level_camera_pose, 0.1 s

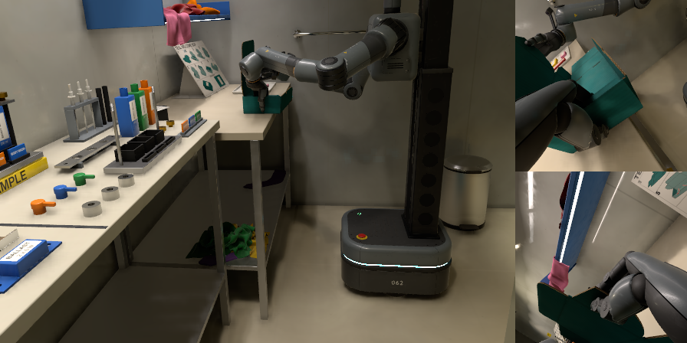R -21 213 2075, -18 -21 -96, -98 -5 19, 0, tips 17 37 123, 24 50 125, 6 50 124, -13 49 121. L 3 362 1795, 1 100 6, -20 6 -98, 3, tips 17 -43 121, 25 -63 124, 6 -64 124, -14 -65 120. Base. Camera 1187, -2 33 94, 100 5 0
R495553769482479404402495519000t500500500i500500500m500500500r500500500 L501591699501600506480506402003t500500500i500500500m500500500r500500500 B500500500

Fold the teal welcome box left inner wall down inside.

Rt507538479i498475487m500489494r501494497 L501591698501600506480506402001t505471483i499518493m500511496r500504499
